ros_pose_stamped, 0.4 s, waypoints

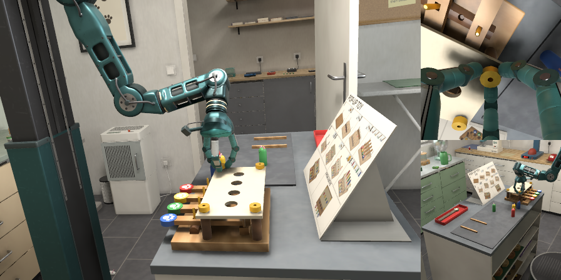R 444 -21 111, 0 1 -100, 4 100 1, 24, tips 0 -21 151, 17 10 152, -17 10 153. Base. Camera 612 -959 466, -19 94 -28, 98 17 -10
pose: {position: {x: 0.4440, y: -0.0208, z: 0.1111}, orientation: {x: -0.021, y: -1.000, z: -0.003, w: 0.002}}
gripper: {position: 0.0236}
thumb: {thumb_x: 0.0000, thumb_y: -0.0209, thumb_z: 0.1514}
index: {index_x: 0.0171, index_y: 0.0099, index_z: 0.1519}
middle: {middle_x: -0.0171, middle_y: 0.0099, middle_z: 0.1526}
base: {forward: 0.0000, left: 0.0000, turn_left: 0.000}

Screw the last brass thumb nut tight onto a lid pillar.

pose: {position: {x: 0.4438, y: -0.0208, z: 0.1122}, orientation: {x: 0.421, y: -0.907, z: -0.001, w: 0.001}}
gripper: {position: 0.0273}
thumb: {thumb_x: 0.0000, thumb_y: -0.0231, thumb_z: 0.1514}
index: {index_x: 0.0182, index_y: 0.0106, index_z: 0.1520}
middle: {middle_x: -0.0179, middle_y: 0.0102, middle_z: 0.1524}
base: {forward: 0.0001, left: 0.0000, turn_left: 0.000}
